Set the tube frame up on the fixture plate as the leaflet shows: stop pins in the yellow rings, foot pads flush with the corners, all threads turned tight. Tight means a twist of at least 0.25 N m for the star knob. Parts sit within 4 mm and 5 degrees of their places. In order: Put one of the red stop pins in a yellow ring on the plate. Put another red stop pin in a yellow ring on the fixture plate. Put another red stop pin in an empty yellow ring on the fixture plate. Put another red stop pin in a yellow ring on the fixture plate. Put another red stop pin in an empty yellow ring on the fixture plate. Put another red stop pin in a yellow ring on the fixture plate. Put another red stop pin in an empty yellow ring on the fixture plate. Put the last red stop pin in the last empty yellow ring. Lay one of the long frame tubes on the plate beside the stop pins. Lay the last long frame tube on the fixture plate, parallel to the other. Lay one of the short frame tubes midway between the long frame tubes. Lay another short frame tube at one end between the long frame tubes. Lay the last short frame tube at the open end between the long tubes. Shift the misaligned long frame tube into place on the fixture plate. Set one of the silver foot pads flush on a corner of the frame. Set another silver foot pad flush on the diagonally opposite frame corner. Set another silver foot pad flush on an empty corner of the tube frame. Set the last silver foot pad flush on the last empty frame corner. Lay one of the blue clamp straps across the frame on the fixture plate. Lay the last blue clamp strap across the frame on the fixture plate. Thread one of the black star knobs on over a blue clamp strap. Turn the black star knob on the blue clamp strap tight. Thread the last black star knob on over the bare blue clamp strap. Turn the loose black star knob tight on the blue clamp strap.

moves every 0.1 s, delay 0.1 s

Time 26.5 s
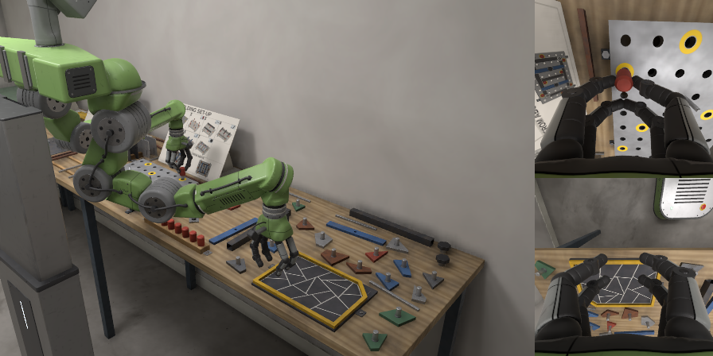C523 R504673513500600500424500565044t518470646i518530647m482530647r482470647e432633525 L406694716500600500433500426017t518516645i518483645m482495641r482505641e367626649

L499511500
hold
L500501499
hold
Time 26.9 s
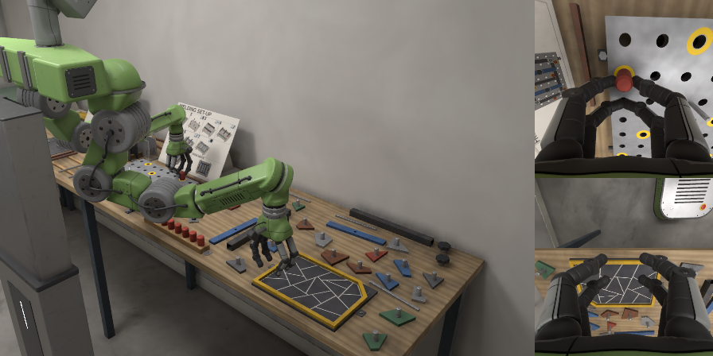C523 R504673513500600500424500565044t518470646i518530647m482530647r482470647e432633525 L406697716500600500433500426017t518516645i518483645m482495641r482505641e367627649

hold
Lt500481491i500528486m500518490r500482490
L499500499t500493498i500510497m500506497r500494497
Lt500501500i500499500m500499500r500501500
Lt500501500i500499500r500501500
Lt500501500i500499500m500499500r500501500
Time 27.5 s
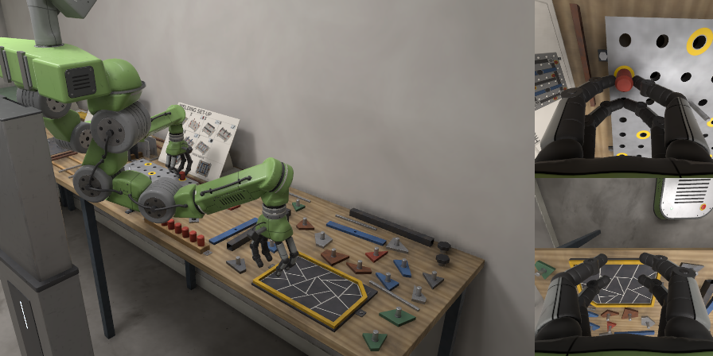C523 R504673513500600500424500565044t518470646i518530647m482530647r482470647e432633525 L406697716500600500433500426022t518518646i518481646m482493642r482507642e367627649

Lt500502500i500498500m500498500r500502500
Lt500506500i500495500m500492501r500508501
Lt500507500i500493500m500487503r500513503
Lt500504500i500496500m500487503r500513503
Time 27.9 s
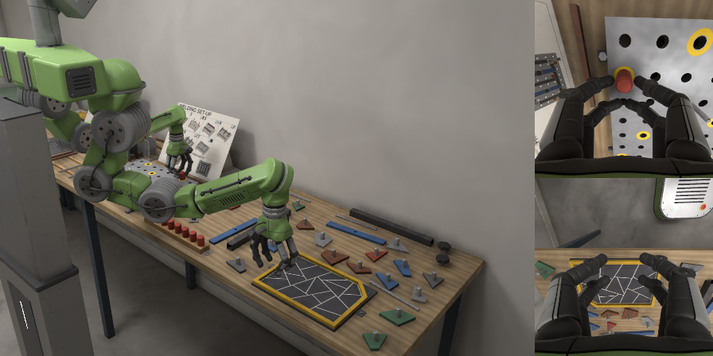C523 R505673513500600500424500565044t518470646i518530647m482530647r482470647e432633525 L406697716500600500433500426031t518524646i518477646m482486643r482514643e367627649

Lm500490503r500510503
L499497499m500494502r500506502
L499487499m500496501r500504501
L500476496t500500501i500500501
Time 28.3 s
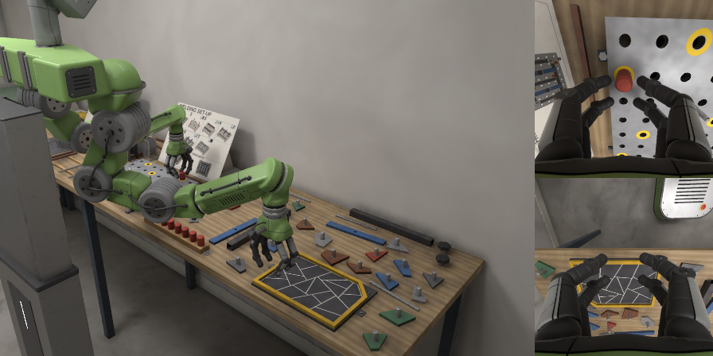C523 R505673513500600500424500565044t518470646i518530647m482530647r482470647e432633525 L406695715500600500433500426034t518525646i518475646m482476646r482524646e367627648

L501472481
L502476462
L502485450
L503493445e491513462
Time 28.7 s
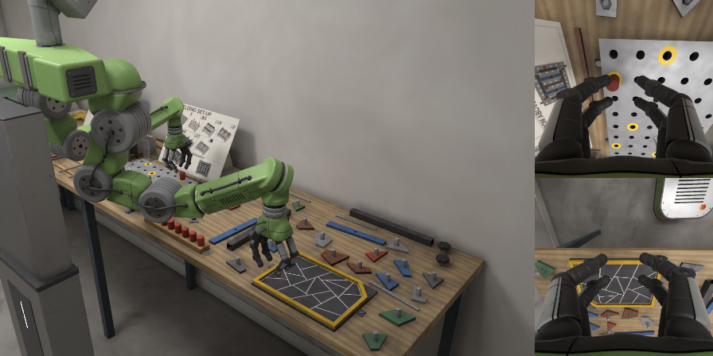C523 R504673513500600500424500565044t518470646i518530647m482530647r482470647e432633525 L407685702500600501433501426034t518525647i518475647m482475646r482525646e364628637

L503498444e490514462
L502501444
L501502444
L499501445
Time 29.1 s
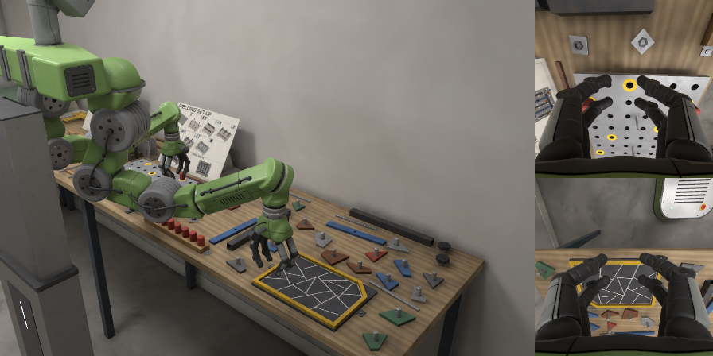C523 R505674513500600500424500565044t518470646i518530647m482530647r482470647e432633525 L408685678500600501433501426034t518525647i518475647m482475646r482525646e358634620

L497500444
L496501443
Re500499500 L495501444e479508470
L494501445e478509473
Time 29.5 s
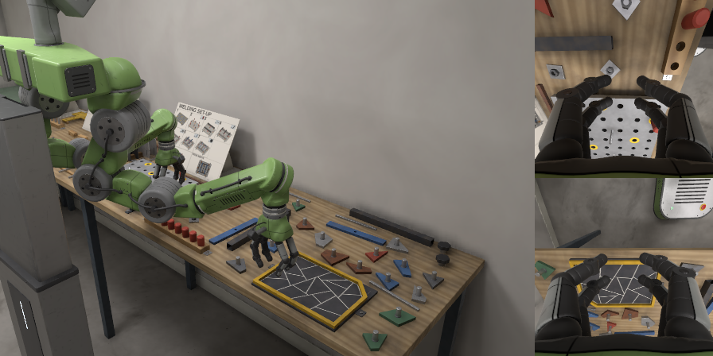C523 R505673513500600500424500565044t518470646i518530647m482530647r482470647e432632525 L407685655500600501433501426034t518525647i518475647m482475646r482525646e349636605

L493504446
L494508448
L494514454
L495518463
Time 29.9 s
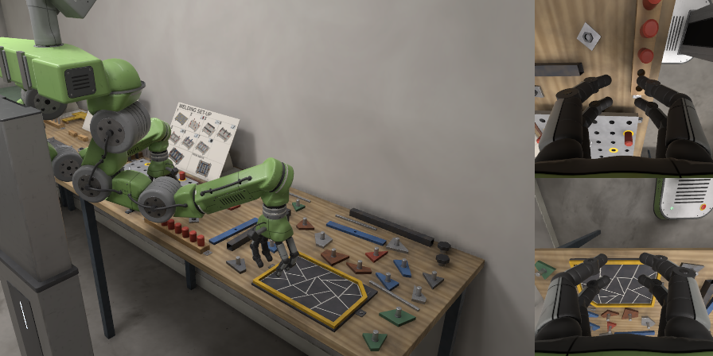C523 R505673513500600500424500565044t518470646i518530647m482530647r482470647e432632525 L405688633500600501433501426034t518525647i518475647m482475646r482525646e339637595

L496523476
L497525488
L499522496
L499516500
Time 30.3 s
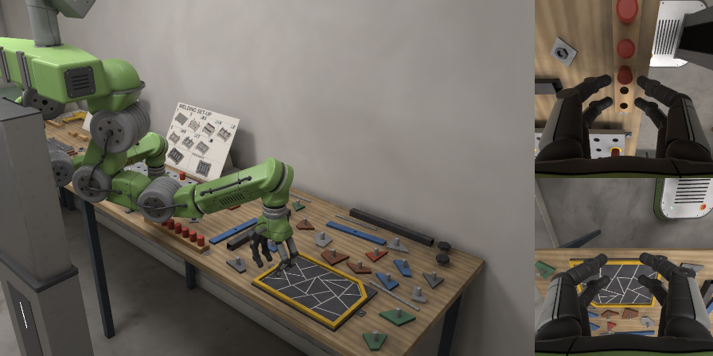C523 R505673513500600500424500565044t518470646i518530647m482530647r482470647e432632525 L405698626500600500433500426034t518525647i518475647m482475646r482525646e335641593

L499509500
L499504500
L499501500
hold
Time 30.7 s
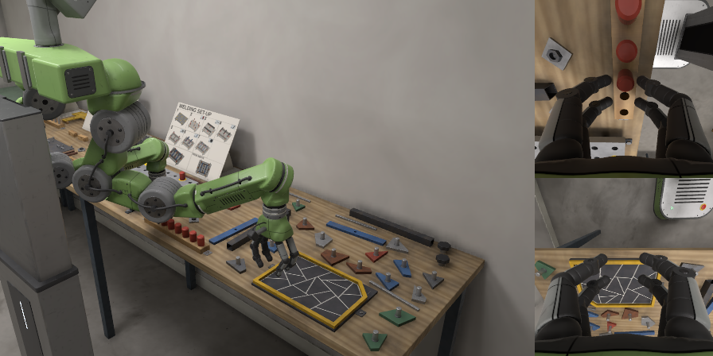C523 R505673513500600500424500565044t518470646i518530647m482530647r482470647e432632525 L405700626500600500433500426034t518525647i518475647m482475646r482525646e335642593

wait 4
L498500500
hold
hold
hold
Lt500494499i500506499m500505500r500495500
Lt500488499i500512499m500511500r500490500
Lt500489500i500511500m500511500r500489500
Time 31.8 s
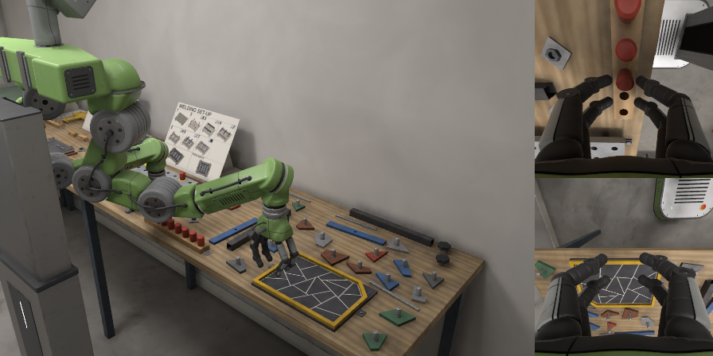C523 R505673513500600500424500565044t518470646i518530647m482530647r482470647e432632525 L404701626500600500433500426024t518520646i518480646m482479646r482521646e335642593

Lt500495498i500508497m500508497r500492497
Lt500486493i500521490m500518491r500482491
Lt500477487i500533481m500527483r500473483
L500494501m500524486r500476486
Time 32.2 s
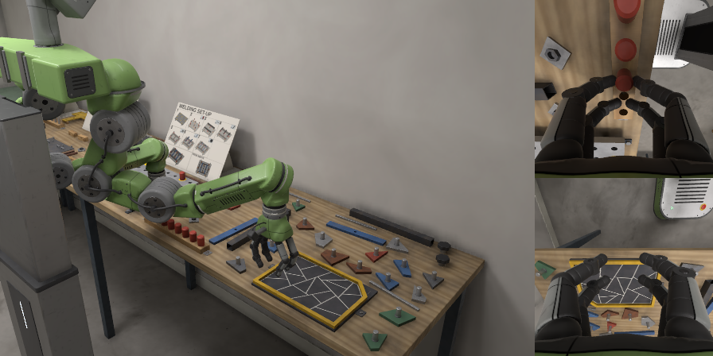C523 R505673513500600500424500565044t518470646i518530647m482530647r482470647e432632525 L404701626500600500433500426018t518517646i518483646m482495641r482506640e335642593

L499485500t500474487i500536480m500522488r500478488
L499473503
L498461508
L497458520t500477489i500533483m500519490r500482490
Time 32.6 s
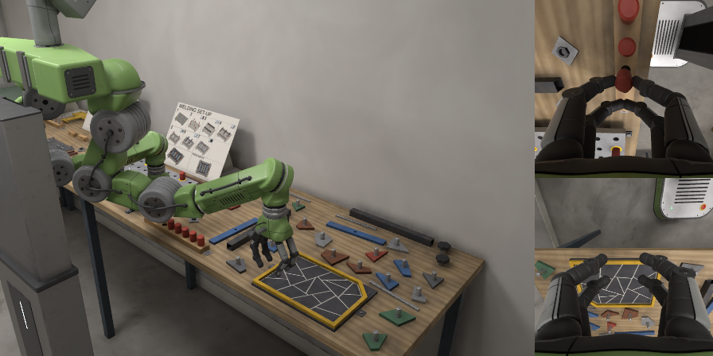C523 R505673513500600500424500565044t518470646i518530647m482530647r482470647e432632525 L404690628500600500433500426017t518516645i518483646m482495641r482505641e336638593

L496465534t500474487i500536480m500522487r500478487
L495476546
L494486552
L491493554
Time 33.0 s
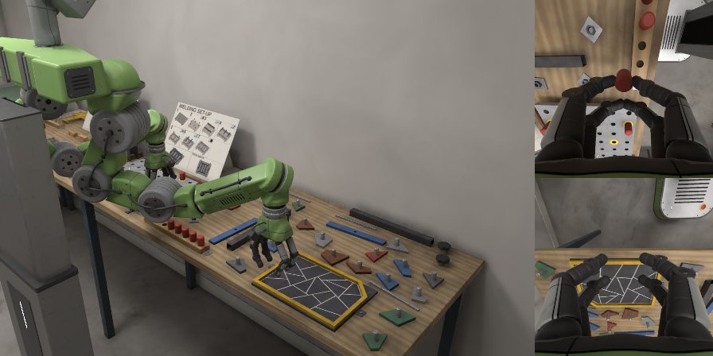C523 R505673513500600500424500565044t518470646i518530647m482530647r482470647e432632525 L403679646500600500433500426017t518516645i518483646m482495641r482505641e344633599

L488498553
L482499551
L475499549
L468499545
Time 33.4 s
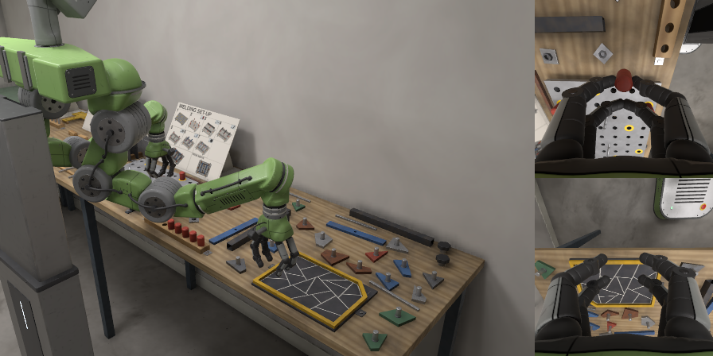C523 R505673513500600500424500565044t518470646i518530647m482530647r482470647e432632525 L396679668500600499433499426017t518516645i518483646m482495641r482505641e349632610

L462500540
L457500534
L453500529
L451501525
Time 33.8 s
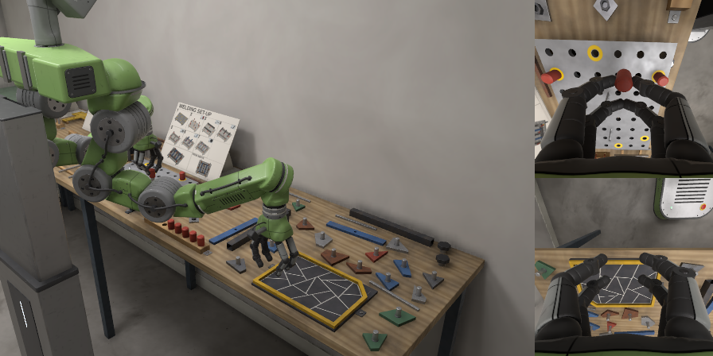C523 R505673513500600500424500565044t518470646i518530647m482530647r482470647e432632525 L378679684500600499433500426017t518516645i518483646m482495641r482505641e346633616

L452502523
L455505520
L460508518
L469514514
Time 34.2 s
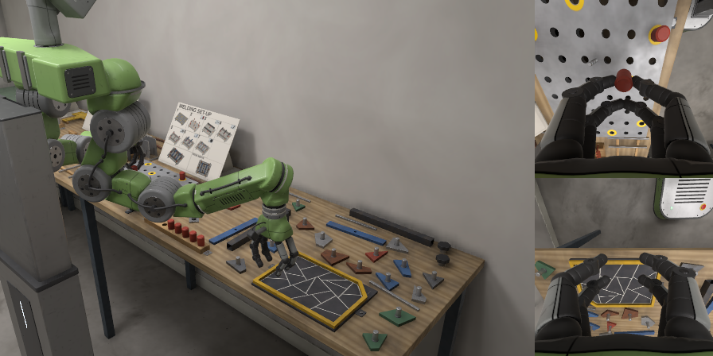C523 R504673513500600500424500565044t518470646i518530647m482530647r482470647e432632525 L359681693501600500433500426017t518516645i518483646m482495641r482505641e342635620

L481519508
L491520503
L497517500
L500512499
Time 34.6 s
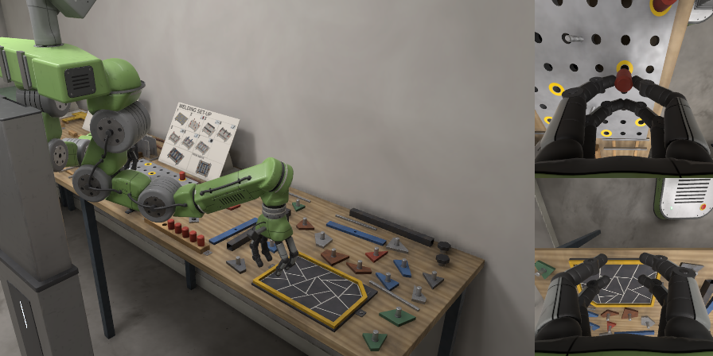C523 R504673513500600500424500565044t518470646i518530647m482530647r482470647e432632525 L354689695500600500433500426017t518516645i518483646m482495641r482505641e340639620

L500506499
hold
L499500499
hold
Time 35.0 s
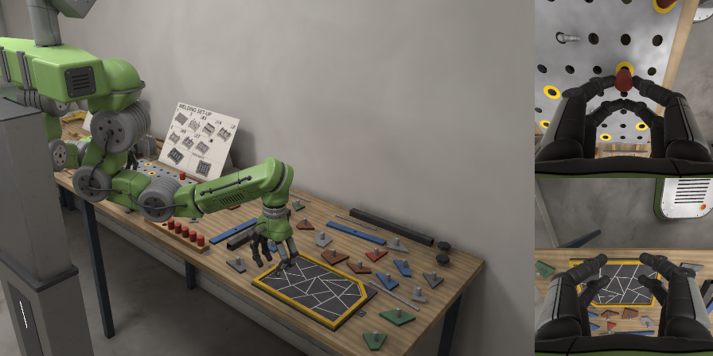C523 R504673513500600500424500565044t518470646i518530647m482530647r482470647e432632525 L354691695500600500433500426017t518516645i518483646m482495641r482505641e340640620

hold
hold
L500499499
hold
L500499499
L500499499
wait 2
L499500498
L499502498
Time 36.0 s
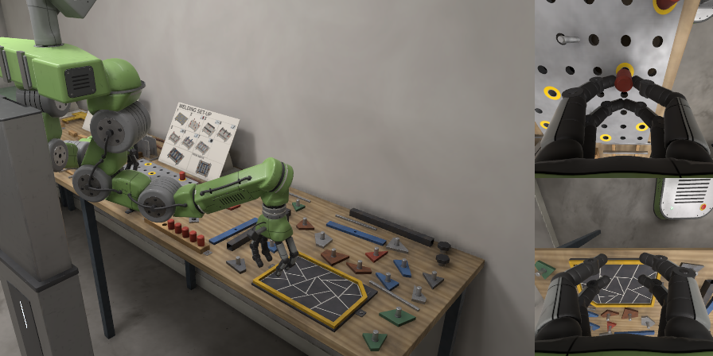C523 R504673513500600500424500565044t518470646i518530647m482530647r482470647e432632525 L354691695500600500433500426017t518516645i518483646m482495641r482505641e341640620

L499506499
L499510499
L499511499
L499510499
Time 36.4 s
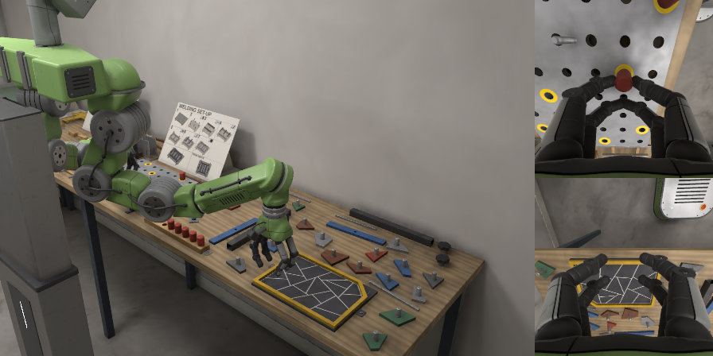C523 R504673513500600500424500565044t518470646i518530647m482530647r482470647e432632525 L354695695500600500433500426017t518516645i518483646m482495641r482505641e340641619

L499506499
hold
hold
hold
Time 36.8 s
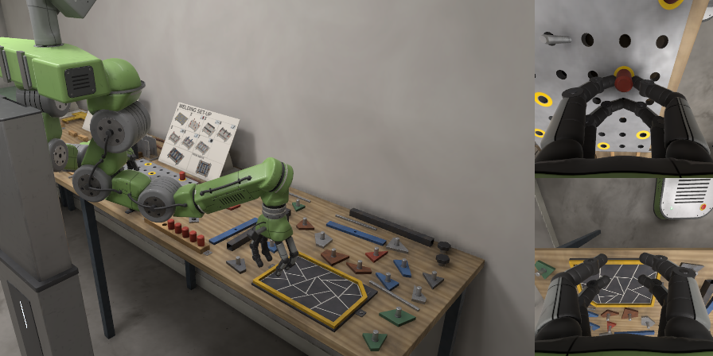C523 R504673513500600500424500565044t518470646i518530647m482530647r482470647e432632525 L354697695500600500433500426017t518516645i518483646m482495641r482505641e340642619

Lt500481492i500529486m500517491r500483491
L500500500t500493498i500511497m500506498r500494498
Lt500501500i500499500m500499500r500501500
hold
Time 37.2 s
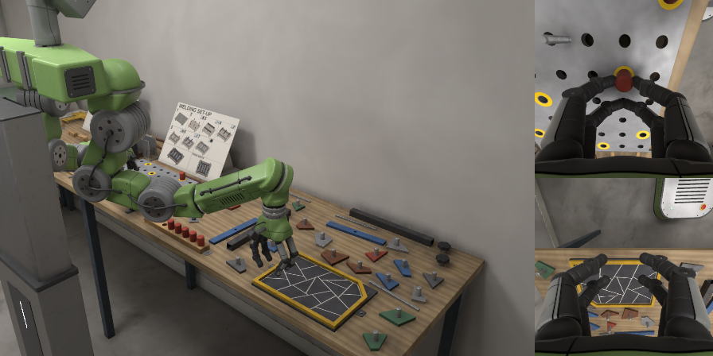C523 R504673513500600500424500565044t518470646i518530647m482530647r482470647e432632525 L354697695500600500433500426019t518517646i518483646m482494642r482506642e340642619

Lt500501499i500498499m500499499r500501499
Lt500502500i500498500m500498500r500502500
Lt500506500i500495500m500492501r500508501
Lt500507501i500494501m500487503r500512503
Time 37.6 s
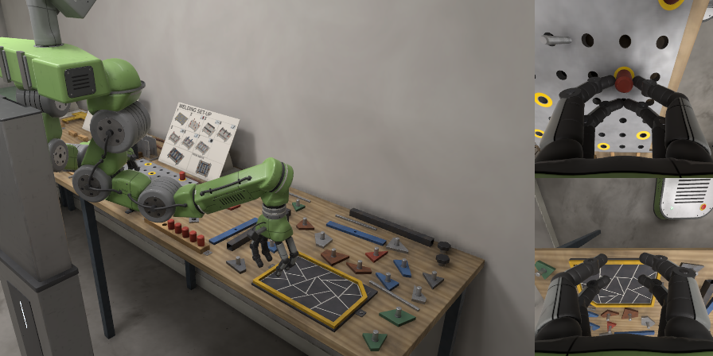C523 R504673513500600500424500565044t518470646i518530647m482530647r482470647e432632525 L354697695500600500433500426024t518520646i518480646m482492642r482508642e340642619

Lt500504501i500496501m500487504r500513504
Lm500490503r500510503
L499497499m500494502r500506502
L499487499m500496501r500504501
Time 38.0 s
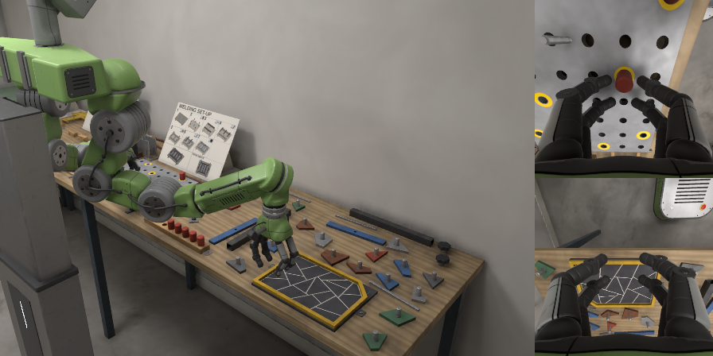C523 R504673513500600500424500565044t518470646i518530647m482530647r482470647e432632525 L354697695500600500433500426034t518525647i518475647m482478646r482522646e340642619

L502476498
L517474490
L532478480
L542486475
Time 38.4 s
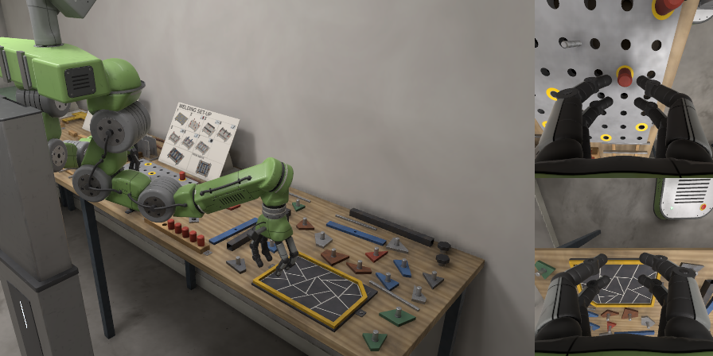C523 R504673513500600500424500565044t518470646i518530647m482530647r482470647e432632525 L359688692500600500433500426034t518525647i518475647m482476647r482524646e342637617

L546493473
L547498472
L546499471
L543500468e507499490
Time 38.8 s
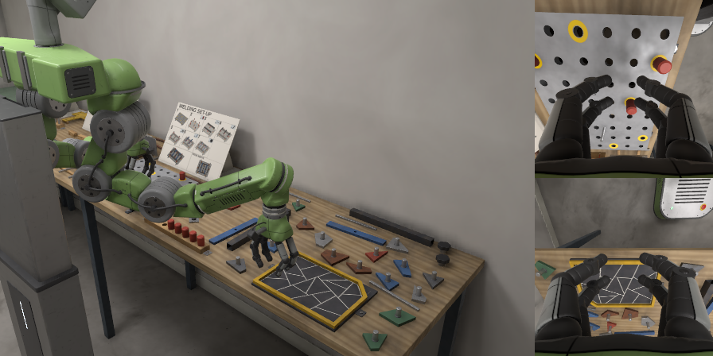C523 R505673513500600500424500565044t518470646i518530647m482530647r482470647e432632525 L379685681499600501433500426034t518525647i518475647m482475647r482525646e346635612

L540500464e506501488
L536500460e503504487
L533499457e501504486
Re500499500 L528500453e498506484
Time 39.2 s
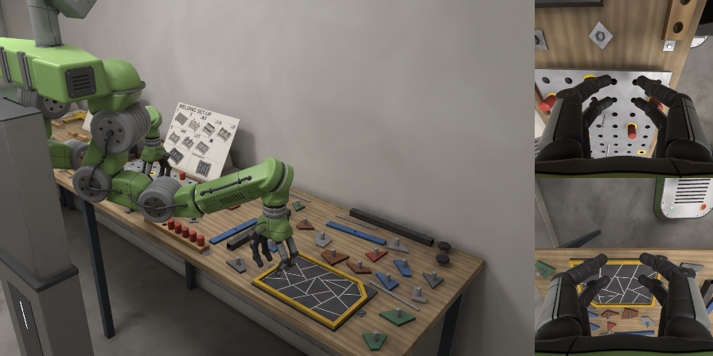C523 R505673513500600500424500565044t518470646i518530647m482530647r482470647e432633525 L396685665499600501433500426034t518525647i518475647m482475647r482525646e347637606

L522500451e495505484
L517501449e491503483
L514501448
L512503448
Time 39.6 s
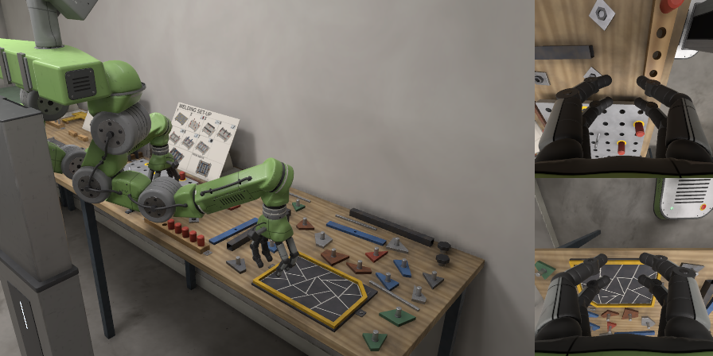C523 R505673513500600500424500565044t518470646i518530647m482530647r482470647e432632525 L406685644500600501433501426034t518525647i518475647m482475647r482525646e344638598

L511507450
L510512457
L508518465
L504523478
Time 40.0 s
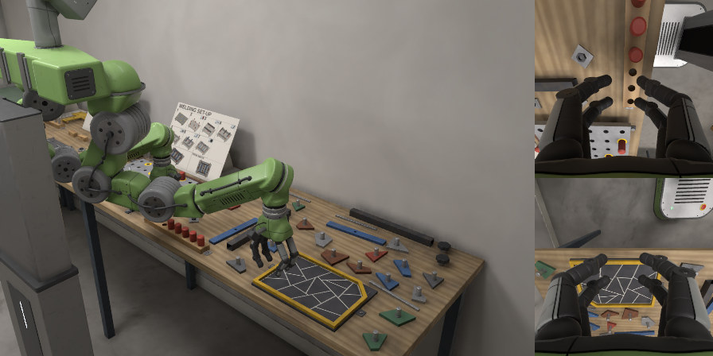C523 R505673513500600500424500565044t518470646i518530647m482530647r482470647e432632525 L411689624500600501433501426034t518525647i518475647m482475647r482525646e340638595

L501524489
L500521496
L499515500
L498510500
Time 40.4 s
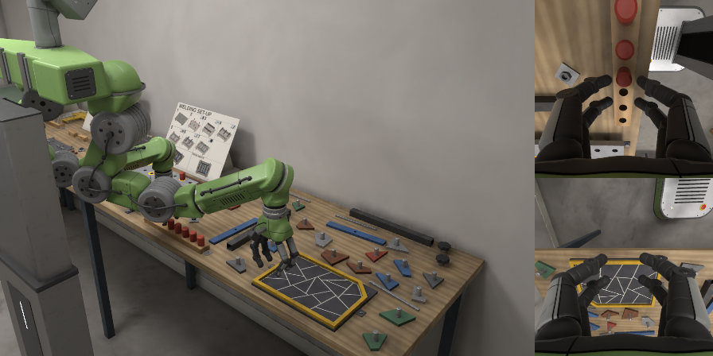C523 R505673513500600500424500565044t518470646i518530647m482530647r482470647e432632525 L412699619500600500433500426034t518525647i518475647m482475647r482525646e339642594

hold
L499501500
hold
hold
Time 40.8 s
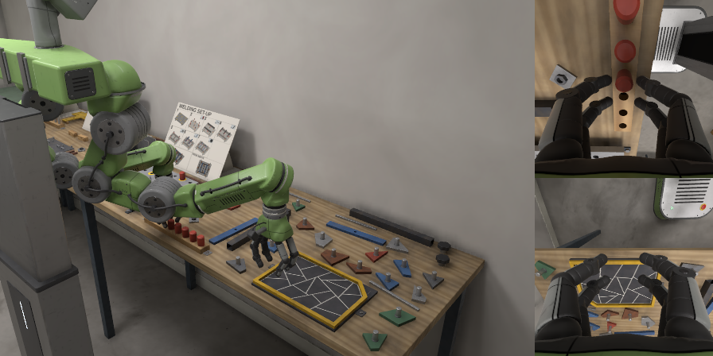C523 R505673513500600500424500565044t518470646i518530647m482530647r482470647e432632525 L412701619500600500433500426034t518525647i518475647m482475647r482525646e339642594

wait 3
L498499500
hold
L498500500
hold
hold
Lt500497500i500503500m500503500r500498500
Lt500491500i500509500m500508500r500492500
Lt500493500i500506500m500506500r500494500
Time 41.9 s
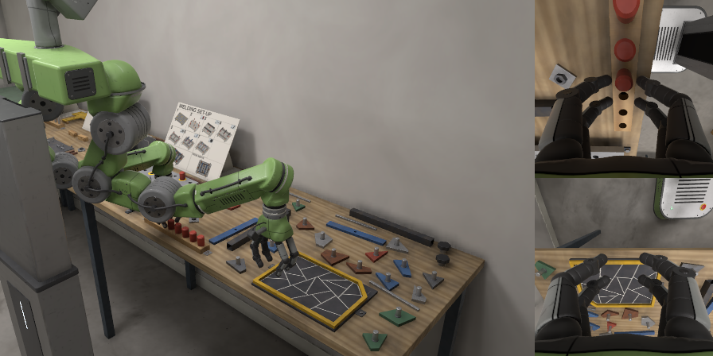C523 R505673513500600500424500565044t518470646i518530647m482530647r482470647e432632525 L412701619500600500433500426031t518523647i518476647m482477647r482524646e339642594

Lt500492498i500511497m500511497r500489497
Lt500484493i500523490m500523490r500477491
Lt500475487i500535480m500533481r500467482
L499497500t500475487i500536480m500528484r500473484
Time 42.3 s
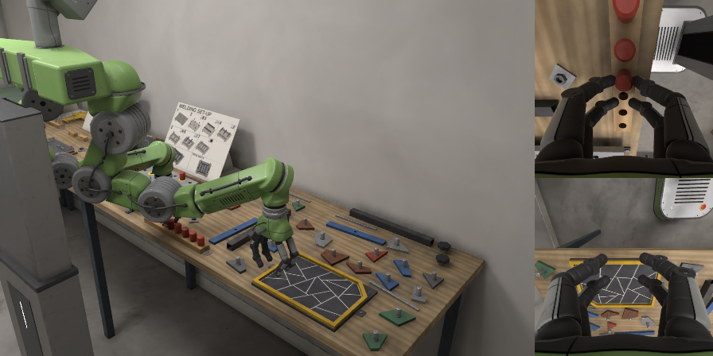C523 R505673513500600500424500565044t518470646i518530647m482530647r482470647e432632525 L412701619500600500433500426019t518517646i518482646m482494642r482507642e339642594

L499489500t500474487i500537480m500523487r500477487
L499479501t500476489i500534483m500520490r500480490
Re500499500 L498466507t500483493i500525489m500511495r500488495e505493502
L497457515t500487495i500520492m500506497r500493497e509492504
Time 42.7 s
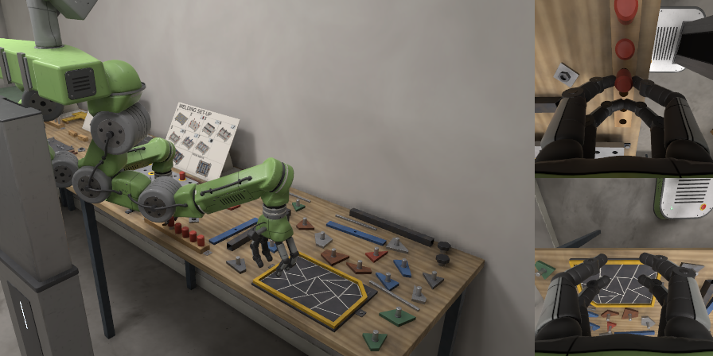C523 R505673513500600500424500565044t518470646i518530647m482530647r482470647e432632525 L412695620500600500433500426018t518516646i518483646m482495642r482506642e340640595

L496461529t500484494i500524490m500510495r500490495e513491508
L495471543t500481492i500527488m500514493r500486493
L495482551t500479491i500530486m500517491r500483491
L494490555t500477489i500533483m500519489r500481489
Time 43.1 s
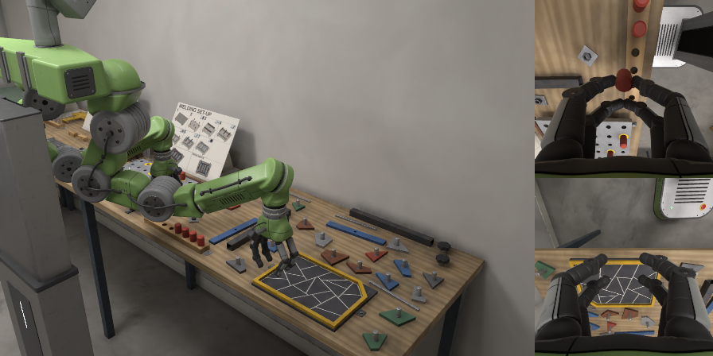C523 R505673513500600500424500565044t518470646i518530647m482530647r482470647e431632525 L410680634500600500433500426018t518517646i518483646m482495642r482506642e346636599

L493496555t500476487i500535481m500521487r500479487
L493498555t500476488i500534482m500520488r500480488
L492499555t500477489i500533483m500519489
L490499555
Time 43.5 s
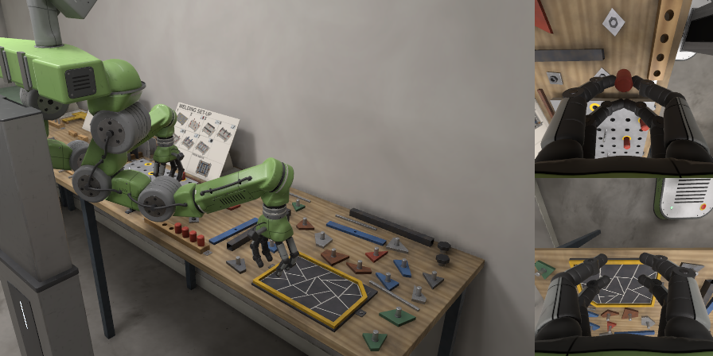C523 R505673513500600500424500565044t518470646i518530647m482530647r482470647e431632525 L408679658500600499433499426017t518516646i518483646m482495642r482505642e353635610

L487499554
L485500551
L483504544
L483510535
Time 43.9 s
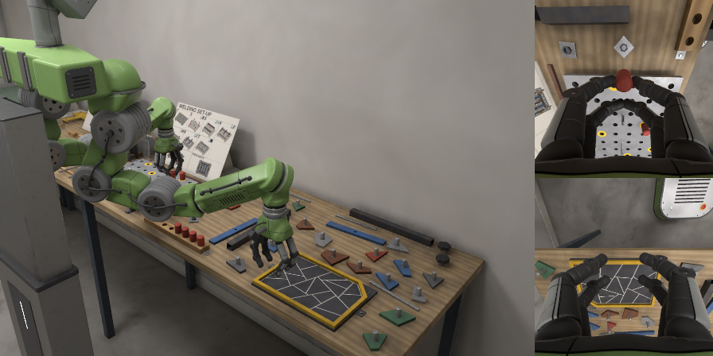C523 R505673513500600500424500565044t518470646i518530647m482530647r482470647e431632525 L403679680500600499433499426017t518516646i518483646m482495642r482505642e357634622

L488518522
L494523510
L498521502
L499516499
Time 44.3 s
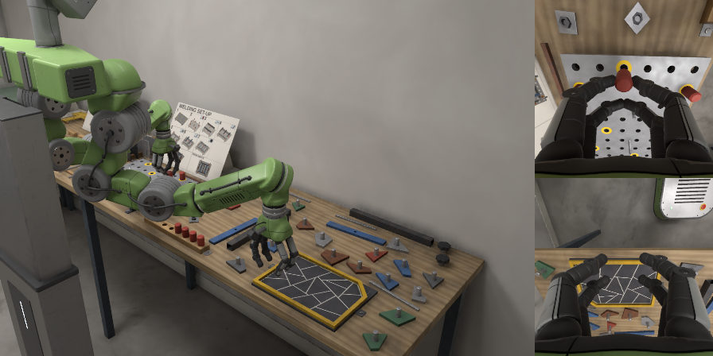C523 R504673513500600500424500565044t518470646i518530647m482530647r482470647e431632525 L398687689500600499433499426017t518516646i518483646m482495642r482505642e357638625

L500509499
L499504499
hold
L499500499
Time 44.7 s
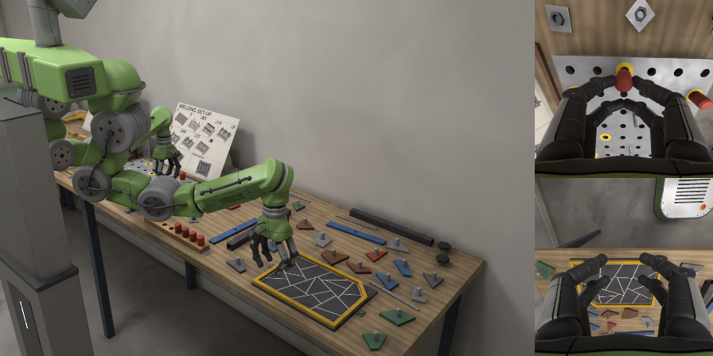C523 R505673513500600500424500565044t518470646i518530647m482530647r482470647e431632525 L398691689500600500433500426017t518516646i518483646m482495642r482505642e356640625

hold
hold
L499500499
L499502499
L499506499
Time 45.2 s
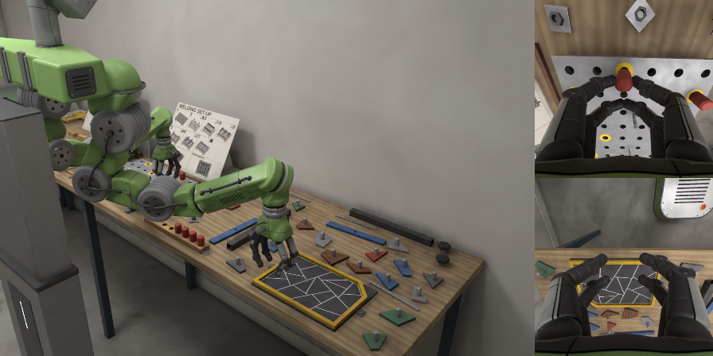C523 R505673513500600500424500565044t518470646i518530647m482530647r482470647e431632525 L398692689500600500433500426017t518516646i518483646m482495642r482505642e356640625

L499510499
L499512499
L499511500
L499506500
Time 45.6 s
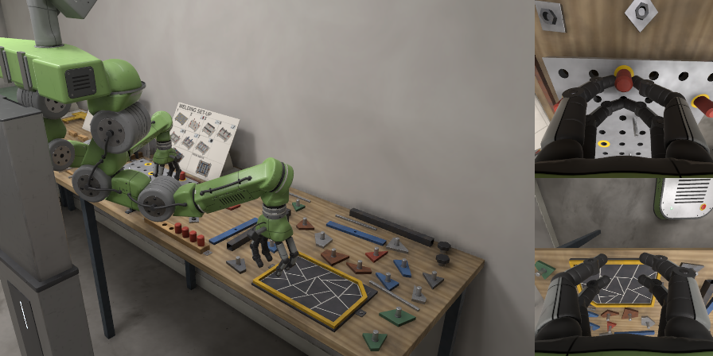C523 R505673513500600500424500565044t518470646i518530647m482530647r482470647e431632525 L398697689500600500433500426017t518516646i518483646m482495642r482505642e356642624

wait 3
Lt500488495i500518493m500510495r500490495
Lt500499500i500501500m500501500r500499500
Lt500501500i500499500m500499500r500501500
L499501499t500501500i500499500m500499500r500501500
